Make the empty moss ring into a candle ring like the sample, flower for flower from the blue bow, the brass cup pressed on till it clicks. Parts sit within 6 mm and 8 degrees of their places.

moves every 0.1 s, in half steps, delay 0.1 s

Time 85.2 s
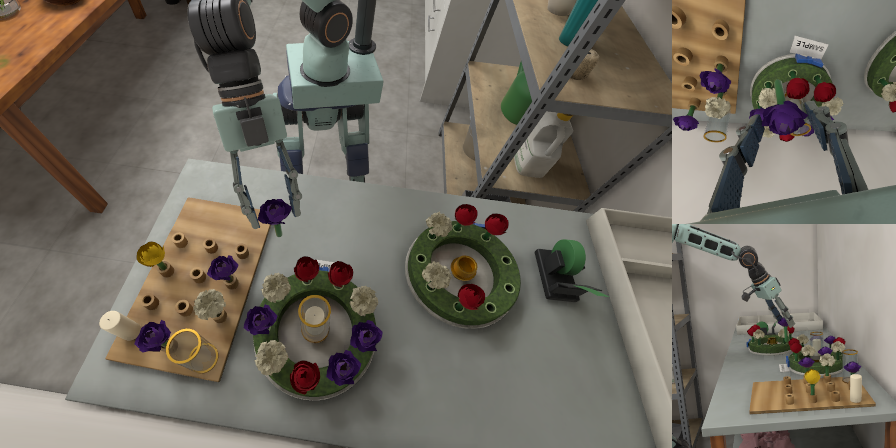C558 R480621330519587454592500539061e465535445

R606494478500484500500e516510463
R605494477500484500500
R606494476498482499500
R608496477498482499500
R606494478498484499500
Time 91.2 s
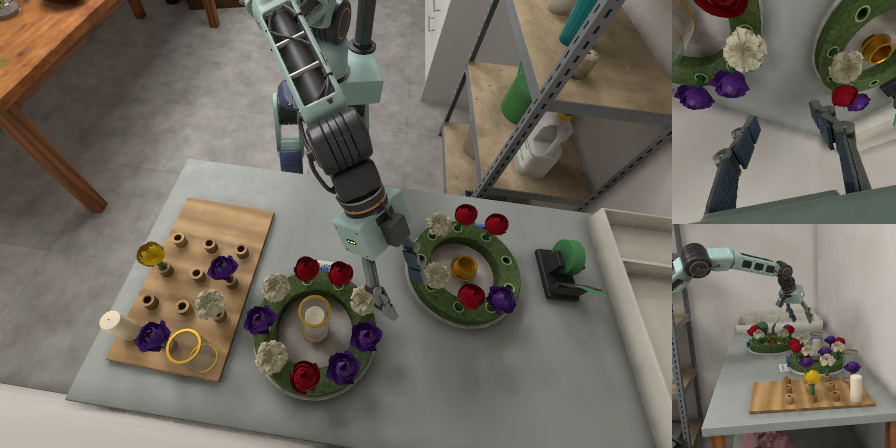C558 R537633299543582462566500575073e473562406

R391496485497512495500
R393498486495512496500e442508521
R391496488495512496500
R394496488495510496500
R396498486495510496500
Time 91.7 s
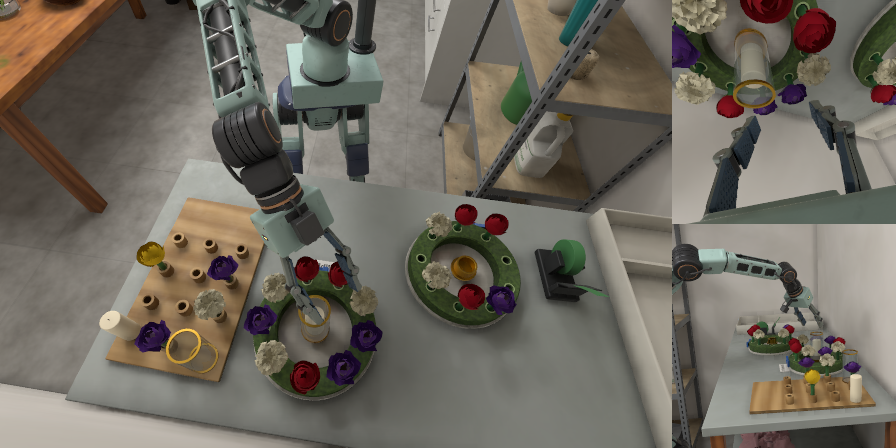C558 R505631295542578454574500567072e458564412

R394498485495512496500
R391496485495512496500
R394496488495512496500
R394496488494512498500
R393496486494510498500
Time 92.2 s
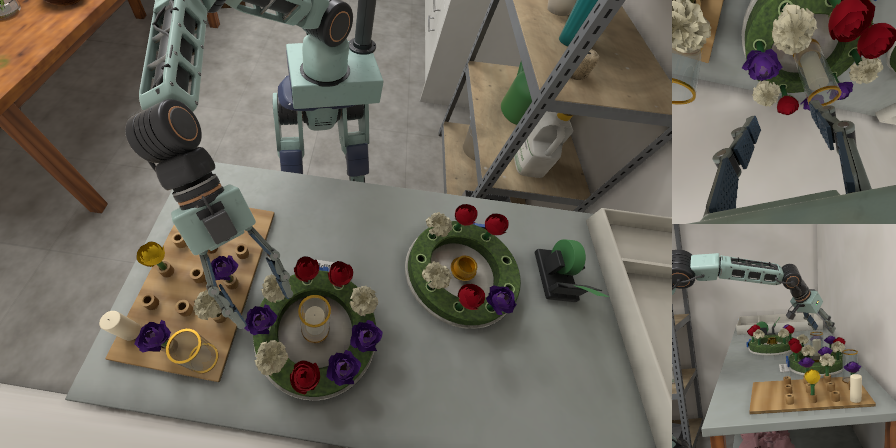C558 R478630292540575447580499560072e447568416

R396498486495510496500
R394500485497510497500
R394502488496510499500
R400506487496508499500
R410512488496508499500
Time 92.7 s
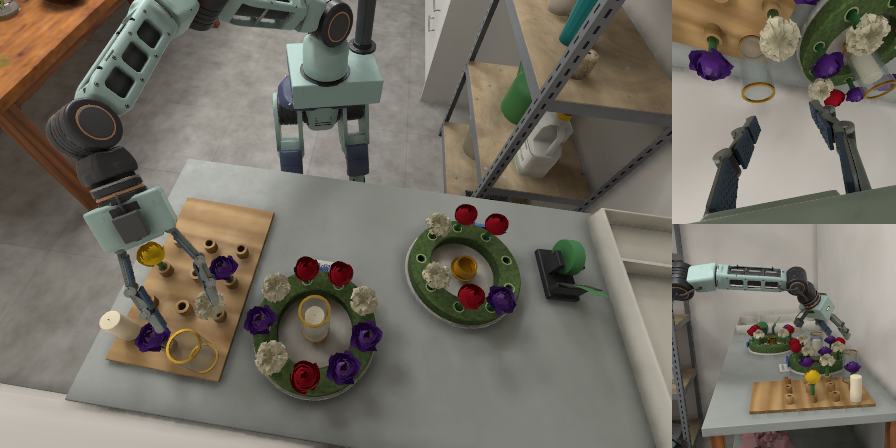C558 R446630288537571440585500552072e440577416

R423520488496508499500
R434526490
R448534492498504499500
R463542494498504499500
R477540496
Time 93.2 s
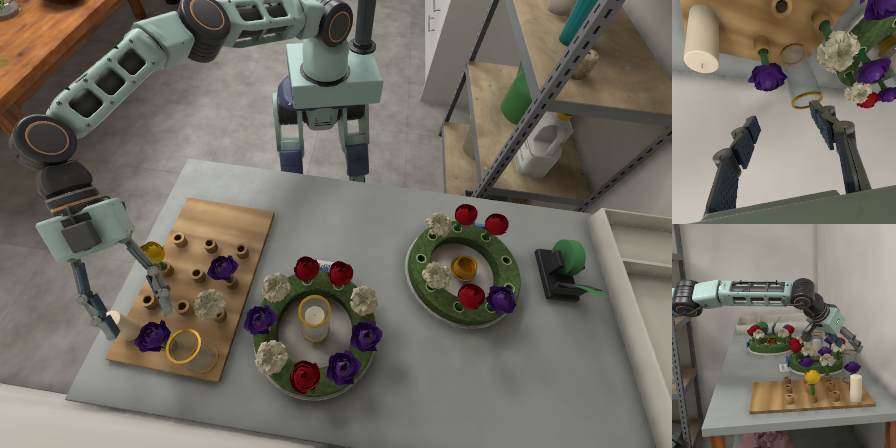C558 R428637286535569436588499548073e438590411

R489530498499504502500
R496518499
R497504500
R500500500500500500500
hold
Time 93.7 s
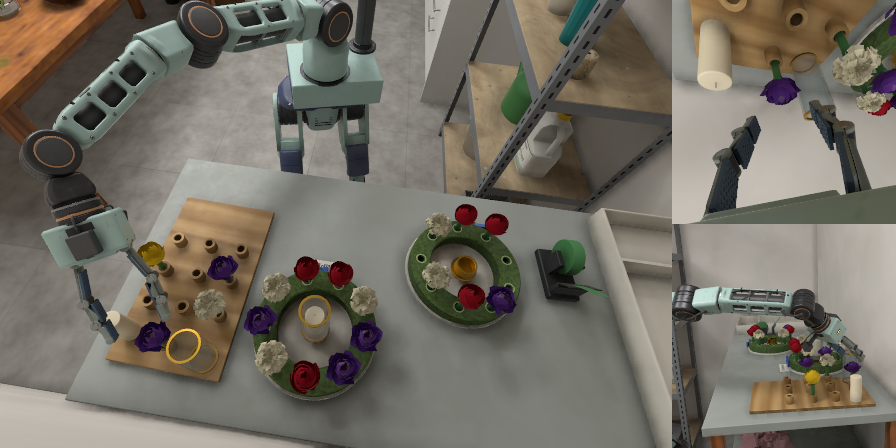C558 R425643285534568435589500546072e437594412

R501502498
R508516491
R513534485
R512546484
R506550490500498500500
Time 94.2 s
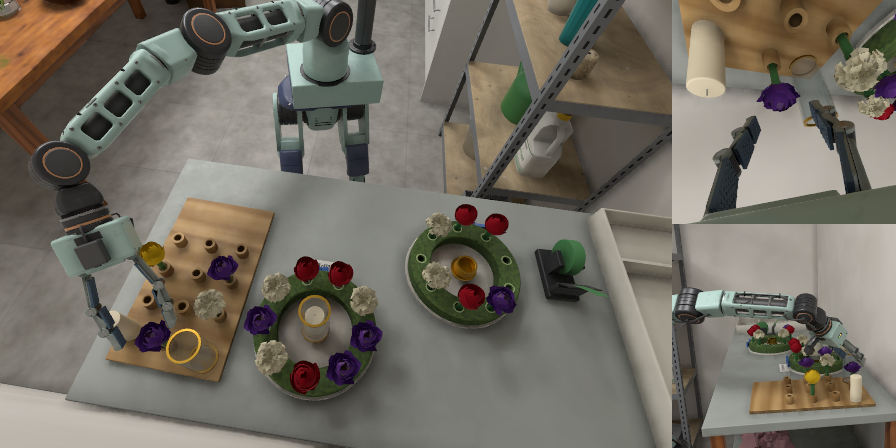C558 R427647283534568435589500546072e438596410

R504540495
R501526498
R500512500
hold
hold
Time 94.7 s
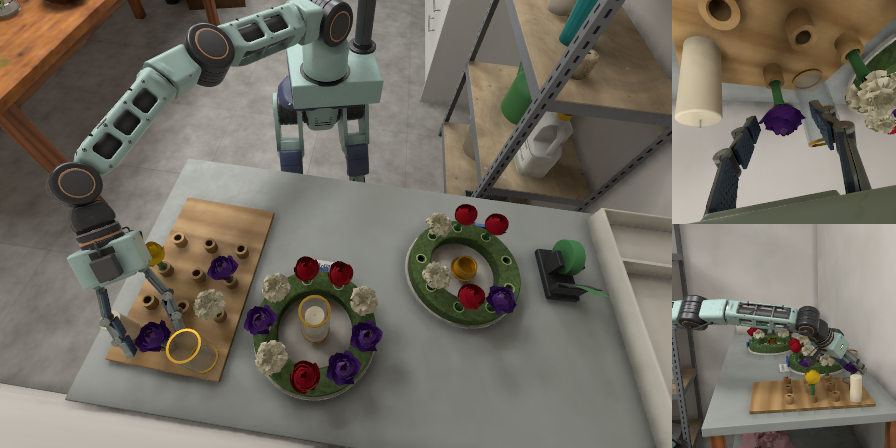C558 R428655282535568436588500547073e439602408

R500500500500500500487
hold
R500500500
hold
hold
hold
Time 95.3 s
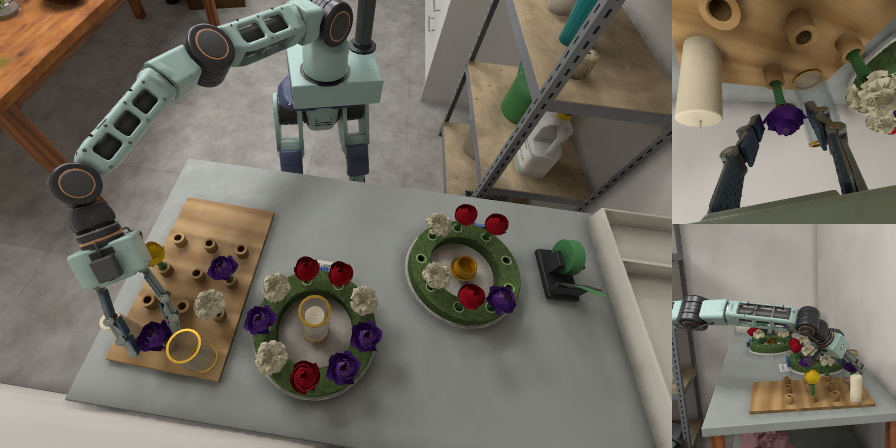C558 R428655282535568436588500547061e439602408

R500482500
R500468500
R500474500
hold
hold
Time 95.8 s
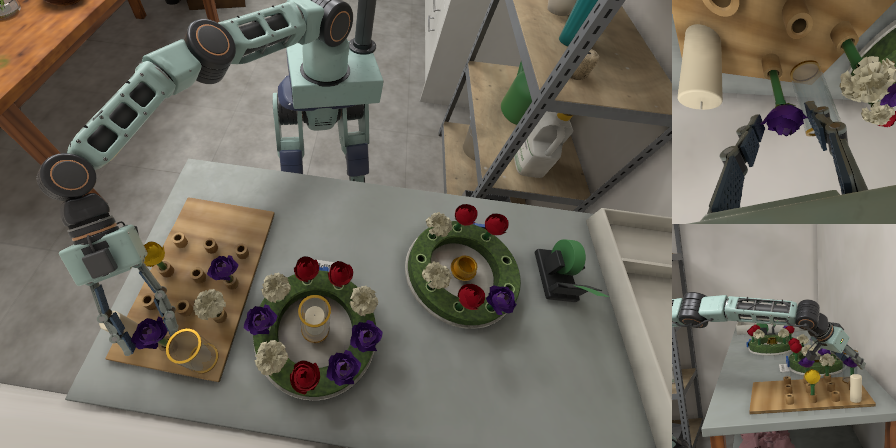C558 R428651282535568436588500547061e439600408

hold
R502476501
R502450501
R506430502500502500500
R511424502500504500500e499456513
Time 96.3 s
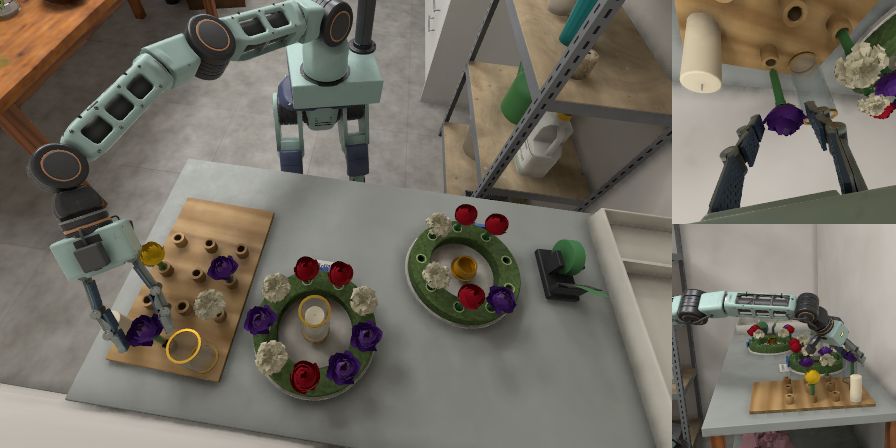C558 R428644282534568435588500547061e440598408

R519426503500504500500e497452521
R524434505500504500500
R532442506500504500500
R539448507500504500500
R547454509500506500500
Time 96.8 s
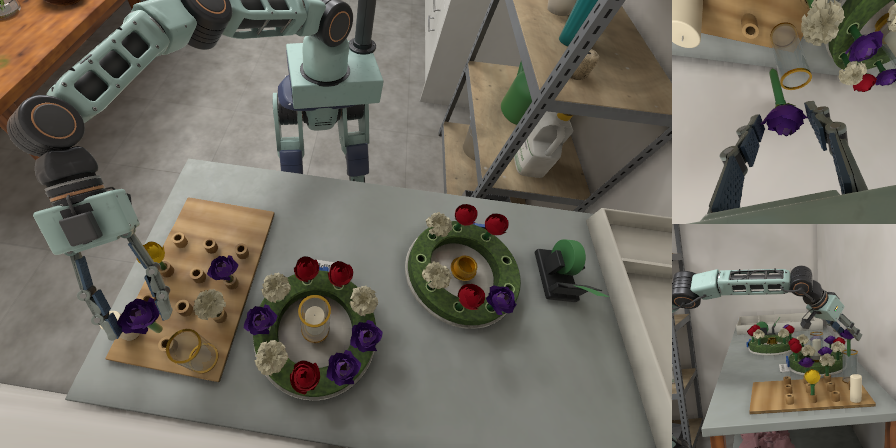C558 R435626284532568434590500543061e440584413

R556460512500506500500
R562468514500506500500
R566478515500506500500
R576486516500506500500
R588492518501508498500
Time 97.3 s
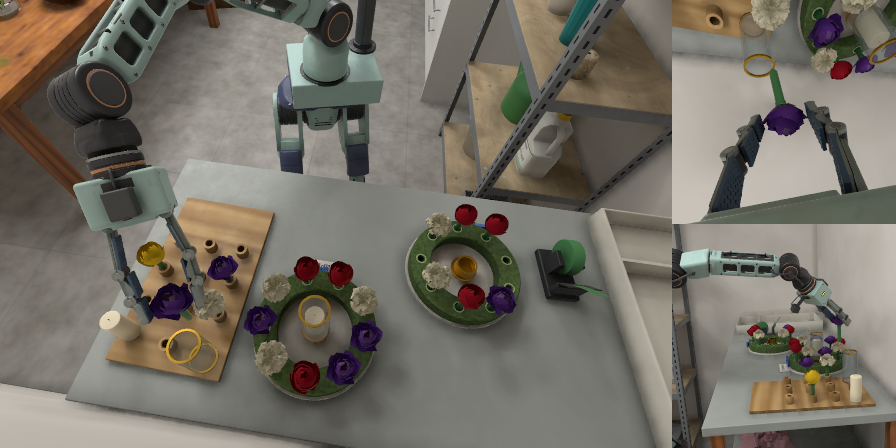C558 R451617287527568432593500538061e442567421

R596496520501510498500
R602500520500510500500
R606502521500512500500
R606502521500512500500
R604500521500512500500
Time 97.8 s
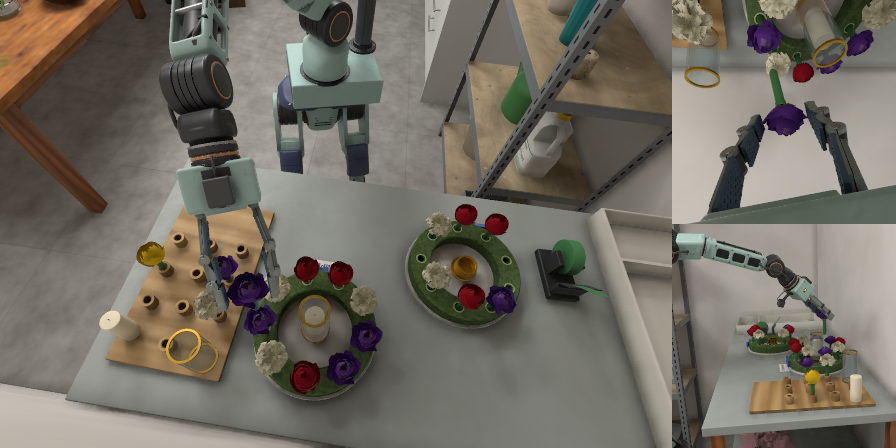C558 R479617292520568429596500528061e456550426

R608502522503512500500
R608502522502512501500
R604502521500512500500
R605500522500514500500
R606500521502514501500e604482511
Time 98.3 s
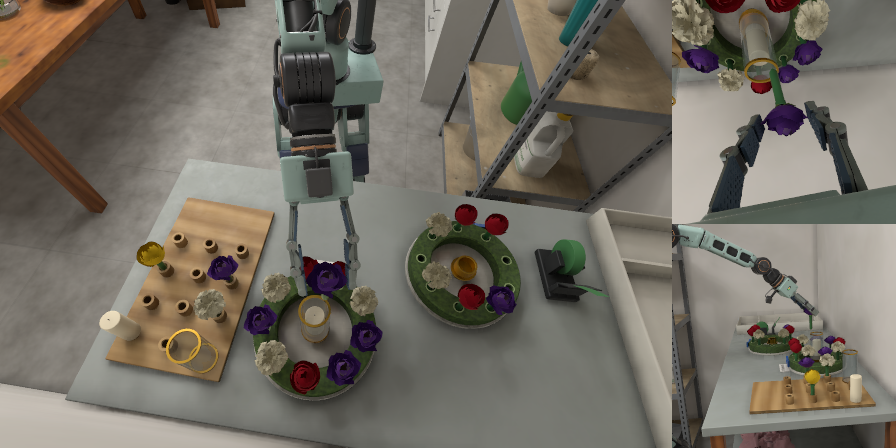C558 R507617298513568428599499517061e481539429

R609500521502514501500e601490511
R608502522500514500500e597496513
R608500522500514500500
R608502522500514500500
R611502522500512500500
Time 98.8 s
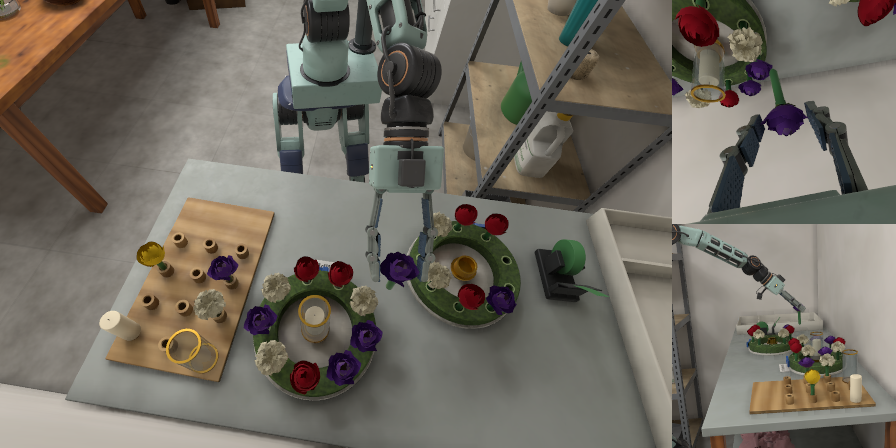C558 R533617303504568427600500505061e508536432

R606502521500512500500
R606502521500512500500
R608502522499512502500
R608504522499512502500
R604504521500512500500
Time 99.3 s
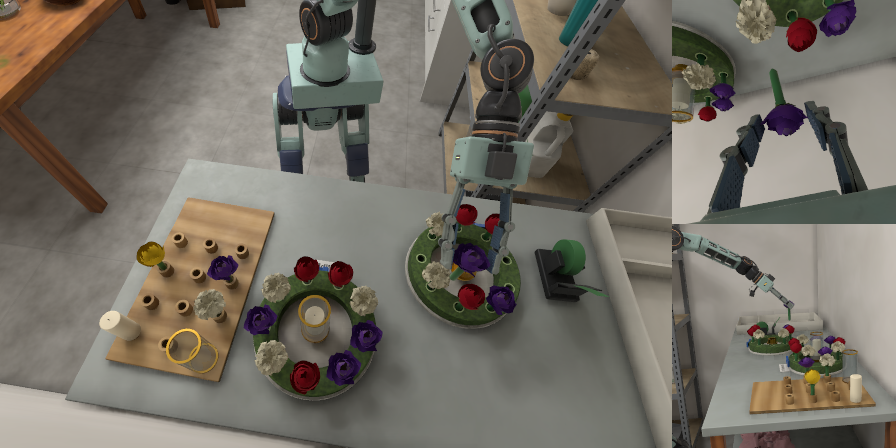C558 R565618310494568427600500492061e528541434

R598506519498510499500
R595510519498508499500
R583518517500508500500
R573526513500506500500
R566534512500506500500
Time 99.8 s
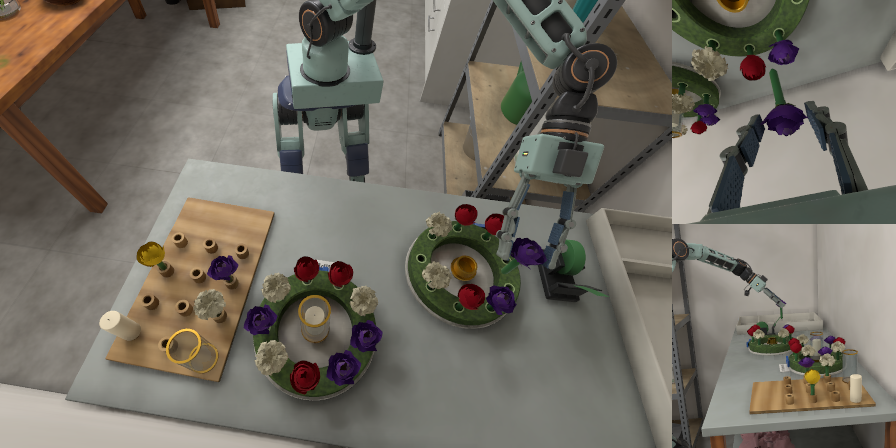C558 R590621315487568428598500483061e544552432

R559538511
R547546509498504499500
R534550506498504499500
R526556504500504500500
R519560503500504500500
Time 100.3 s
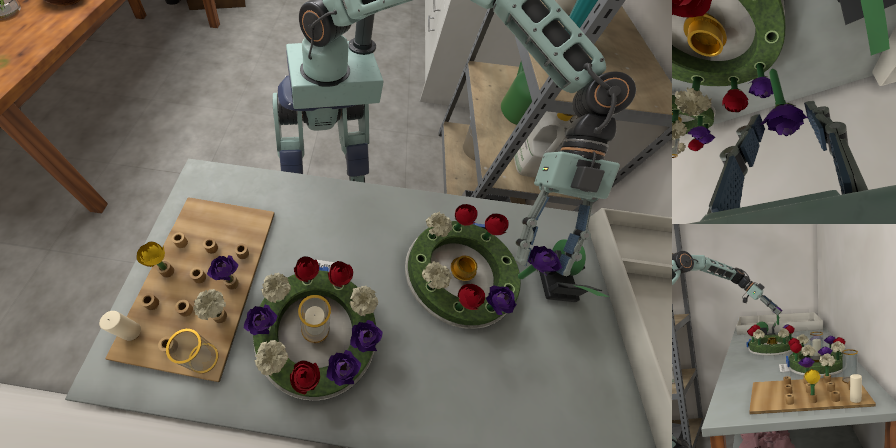C558 R603632317484568429598500478061e556564430

R511552502e516528490
R504538501e508516491
R500518500
R500506500500500500500
hold
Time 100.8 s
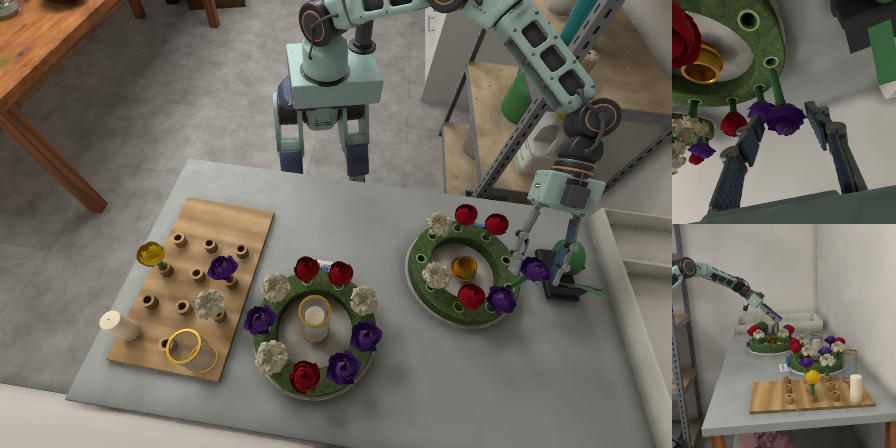C558 R605644318483568429597500476061e559571428

hold
R499514502
R499530502500502500500
R499540502
R500542500
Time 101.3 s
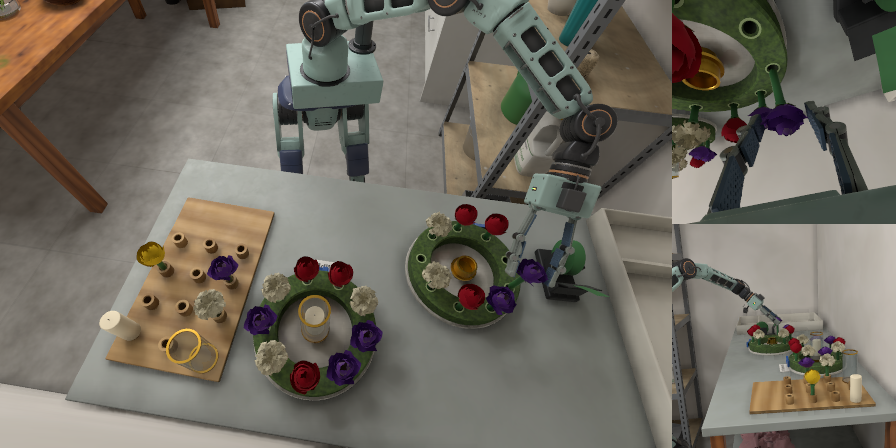C558 R605648318482568429597500475061e560572428

R499534502
R499526502
R500514500
hold
hold
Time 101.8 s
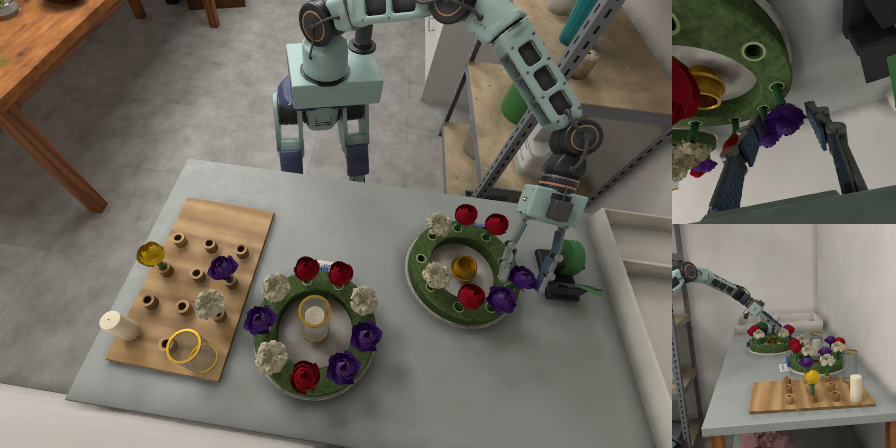C558 R605655318482568429597500475061e562576428

hold
R500500500501500498508
hold
R500500500500500500500
hold
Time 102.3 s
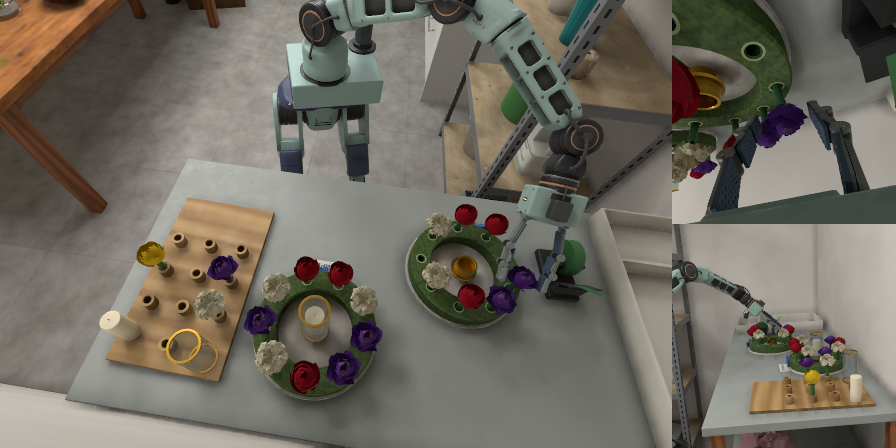C558 R605655318482569429597500475069e562575427

hold
hold
hold
hold
R500476500
